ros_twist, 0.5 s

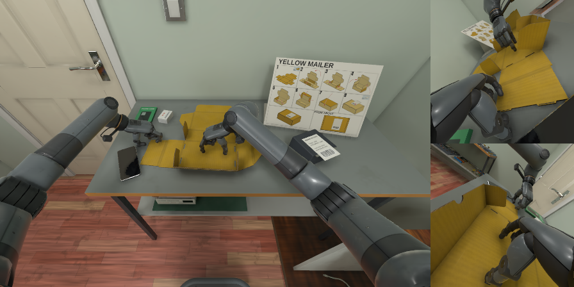R 594 9 18, 1 3 -100, 19 98 3, 52, tips 19 -5 123, 27 84 126, 6 44 74, -13 40 65. L 647 281 3, 5 -12 -99, -35 93 -13, 24, tips 17 -18 108, 26 -74 109, 6 -44 75, -13 -40 67. Base. Head 0 47. Camera 124 -2 555, 69 0 -73, 0 -100 0

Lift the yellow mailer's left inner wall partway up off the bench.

right_twist: {linear: {x: 0.000, y: 0.000, z: 0.000}, angular: {x: 0.00, y: 0.00, z: 0.00}}
right_gripper: {position: 0.052}
right_thumb: {thumb_x: 0.000, thumb_y: 0.000, thumb_z: 0.000}
right_index: {index_x: 0.000, index_y: 0.000, index_z: 0.000}
right_middle: {middle_x: 0.000, middle_y: 0.000, middle_z: 0.000}
right_ring: {ring_x: 0.000, ring_y: 0.000, ring_z: 0.000}
left_twist: {linear: {x: -0.004, y: -0.037, z: -0.002}, angular: {x: -0.06, y: -0.02, z: 0.00}}
left_gripper: {position: 0.024}
left_thumb: {thumb_x: 0.000, thumb_y: -0.002, thumb_z: 0.001}
left_index: {index_x: 0.000, index_y: 0.000, index_z: 0.000}
left_middle: {middle_x: 0.000, middle_y: 0.000, middle_z: 0.000}
left_ring: {ring_x: 0.000, ring_y: 0.000, ring_z: 0.000}
cmd_vel: {linear: {x: 0.000, y: 0.000}, angular: {z: 0.002}}
head: {pan: 0.00, tilt: 0.00}
